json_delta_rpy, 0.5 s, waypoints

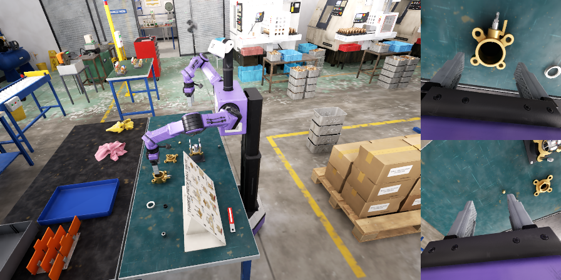R 300 -140 331, 0 0 -100, 25 97 0, 55. L 532 273 109, 0 0 -100, -6 100 0, 88. Base. Camera 236 1339 982, -3 -83 -55, -100 8 -6

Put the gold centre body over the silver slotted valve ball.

{"right": {"position": {"x": 0.4, "y": 0.3, "z": 0.0}}, "left": {"position": {"x": 3.1, "y": -0.3, "z": -61.0}, "rotation": {"roll": 0.0, "pitch": 0.0, "yaw": 0.1}}}
